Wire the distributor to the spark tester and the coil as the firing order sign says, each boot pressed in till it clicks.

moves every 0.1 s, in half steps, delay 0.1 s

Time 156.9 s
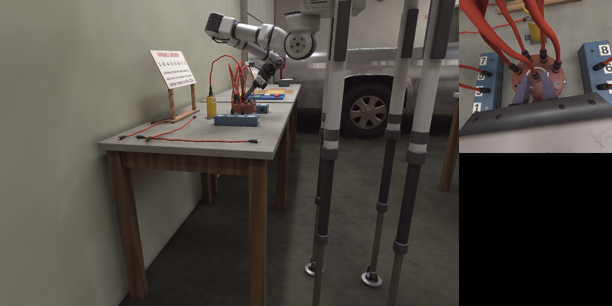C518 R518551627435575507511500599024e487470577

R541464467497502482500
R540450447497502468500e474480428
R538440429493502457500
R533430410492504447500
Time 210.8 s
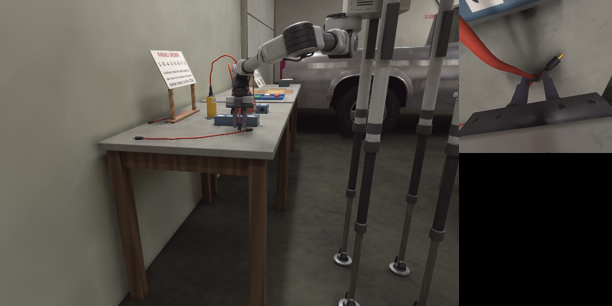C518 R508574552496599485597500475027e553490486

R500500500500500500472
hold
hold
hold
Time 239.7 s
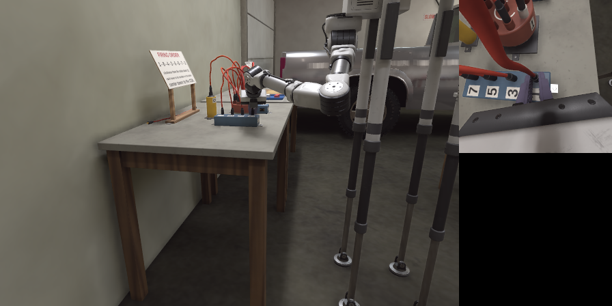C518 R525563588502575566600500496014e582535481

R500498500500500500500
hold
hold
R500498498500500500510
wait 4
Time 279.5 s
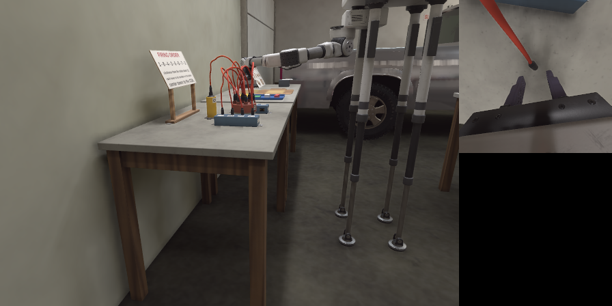C518 R526569708501599488400500491043e576504641

R502522480
R501520482
R501516486
R501510490
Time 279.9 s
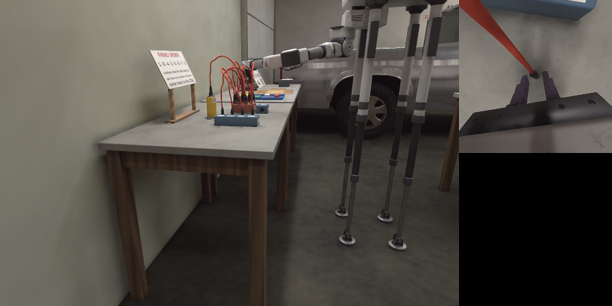C518 R526573704501599485400499491028e577505639

R500504496
hold
R500500500500500500471
hold
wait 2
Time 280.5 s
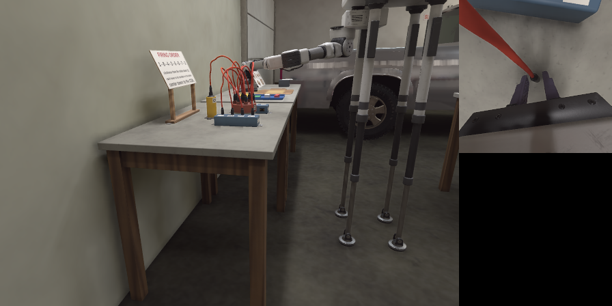C518 R527574703501599485400499491028e577505638

hold
hold
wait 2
R500498502
R500492500
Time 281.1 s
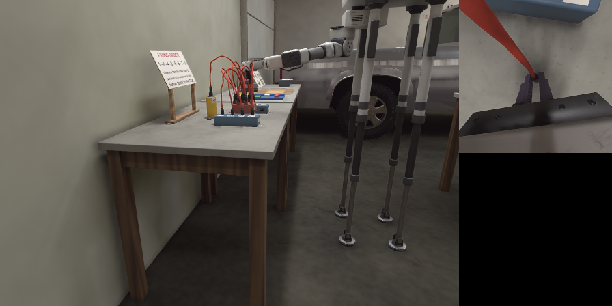C518 R527574703501599485400499491014e577505638

R502480496498502500500
R507470489496504500500
R518460473490510499500
R527454458484516499500e508460479
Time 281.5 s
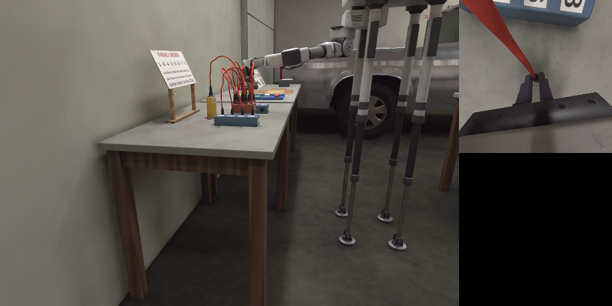C518 R527569702500599483400499493014e577504638

R537450437476524498500e515446467
R546452419470530500500e523438458
R552456404466534503500
R550458398463536505500e540416451
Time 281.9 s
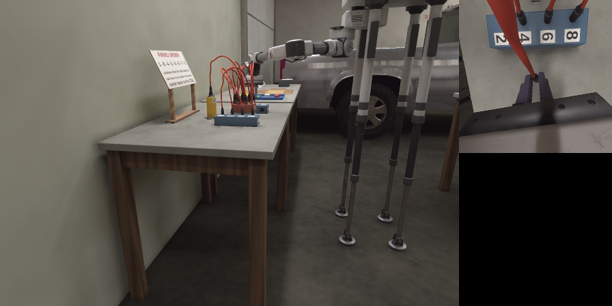C518 R536560688496594467401499511014e581494631

R542466395463534507500e543406457
R532474400463532509500e543416463
R519488413467528509500e536446471
R507498430473524508500e528466480
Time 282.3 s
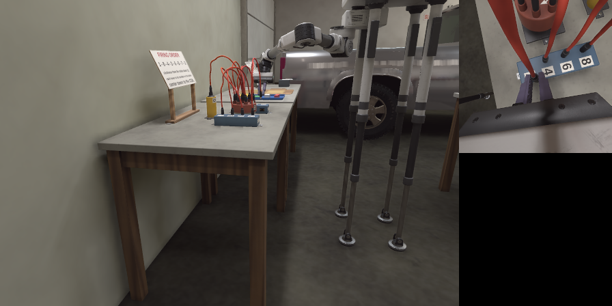C518 R544553668480583447406499534014e589477622

R500506452481516507500
R498512472488510505500
R497512488494504504500
R498510496498502502500
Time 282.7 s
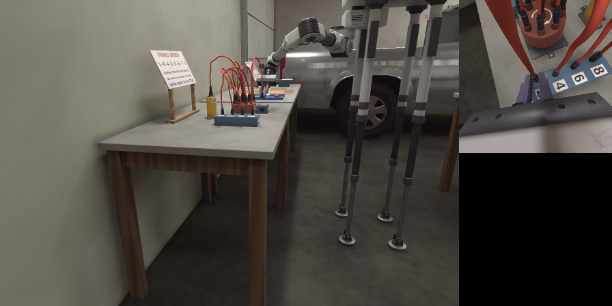C518 R544555659471575440410500544014e593473619

hold
hold
hold
R502508502
R504516500498500502500
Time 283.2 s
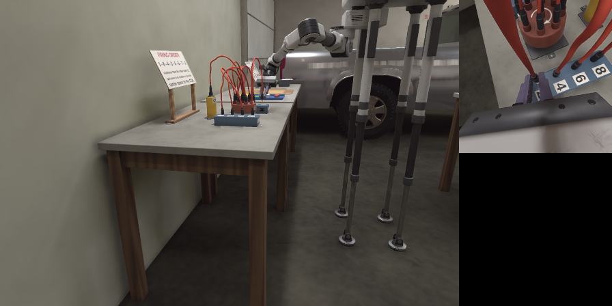C518 R544556659470574440410500545014e593474619

R504520500
R504520500
R502518500
R500516500
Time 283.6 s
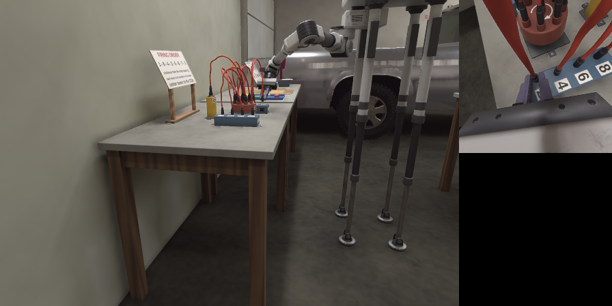C518 R545559659470573439410500545014e592476619

R500518500
R500518500e494506506
R500516500
hold
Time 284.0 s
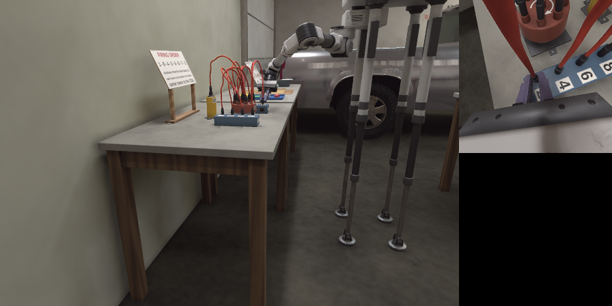C518 R545562659469573439410499544014e591478620

hold
hold
R500518500504500498500
R498528500
R498534498504500496500
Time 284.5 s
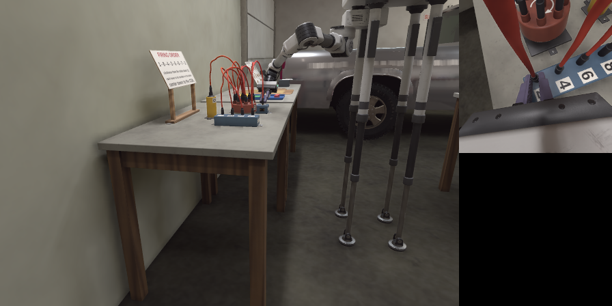C518 R545563659469573439410499544014e591478620

R498536498
hold
R500528498506502496500
R500516500
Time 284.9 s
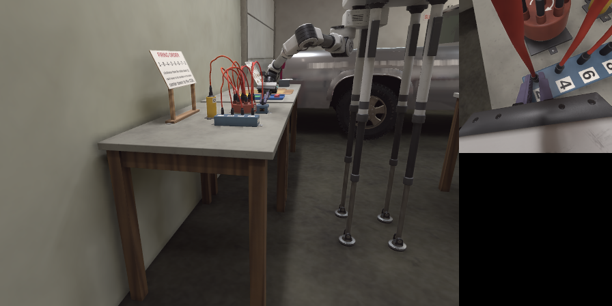C518 R544564659469572438410499544014e590480620

R500506500504500496500
R502502502502500498500
R502498502
hold
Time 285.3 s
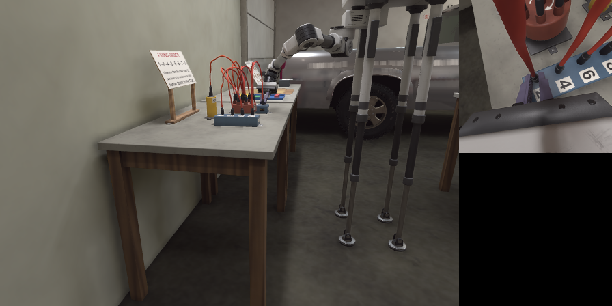C518 R544564659469573439410499544014e591479619

hold
R502498502500500500510
hold
hold
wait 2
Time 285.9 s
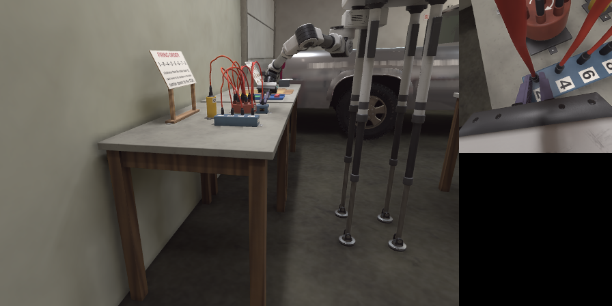C518 R545564659469573439410499544023e591479619

hold
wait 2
R500498502
R504496506
R509490517e493492508
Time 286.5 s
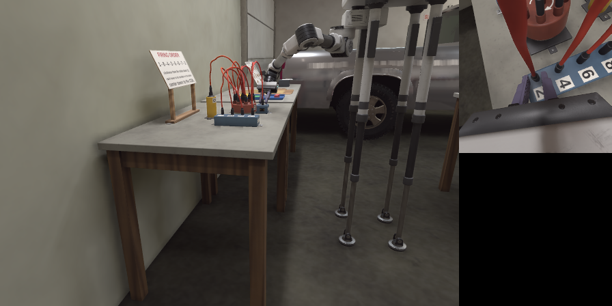C518 R545563659469573439410499544024e591479619

R514484525e489488515
R519468538
R524456548
R526440556e482472529
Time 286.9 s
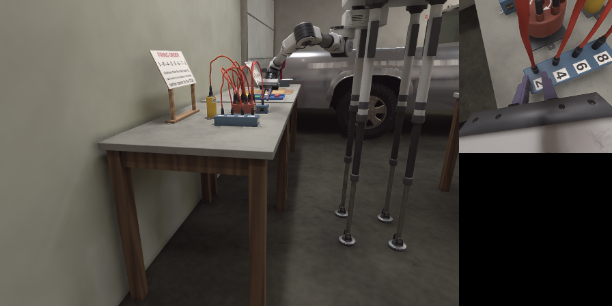C518 R548559665469573439410499545024e589477622

R528434556e483438541
R524436548e487436541
R521446538e492456529
R512462525
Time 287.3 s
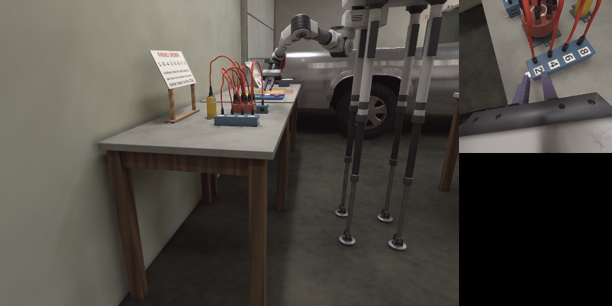C518 R553546675469573439410499545024e586468629

R507478515
R504492506
hold
R500500500
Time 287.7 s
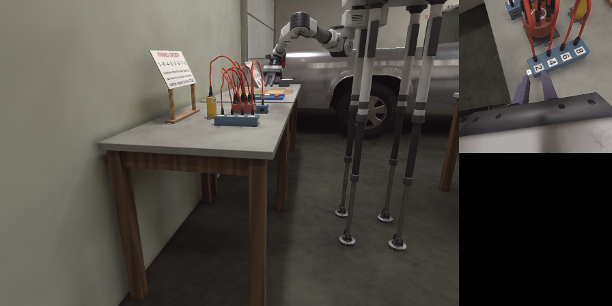C518 R554542678469573439410499544024e585465631

hold
hold
hold
hold
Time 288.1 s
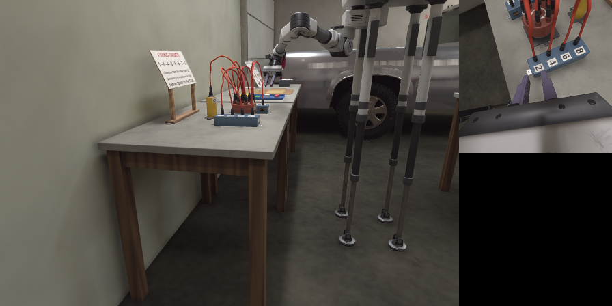C518 R554542678469573439410499544024e585465631

hold
hold
hold
hold
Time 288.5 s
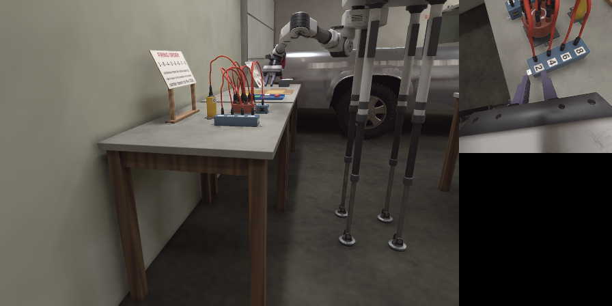C518 R554542678469573439410499544024e585465631

done
